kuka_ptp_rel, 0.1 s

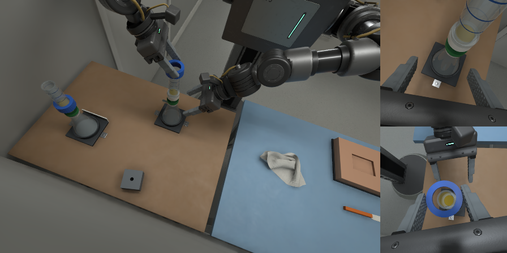R joints 130 44 -120 92 -63 58 -136, 510 -261 313, -16 55 -82, 96 28 0, 54. L joints 110 -5 -116 90 -22 4 -65, 517 -198 171, 13 -66 -74, -98 -19 0, 80. Torso joints 651. Camera 873 -138 685, -46 -5 -89, -32 94 12

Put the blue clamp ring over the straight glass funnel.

R: PTP_REL {A1 -0.37, A2 0.25, A3 0.10, A4 0.37, A5 0.26, A6 -0.45, A7 0.16}
R: GRIP(44.7)
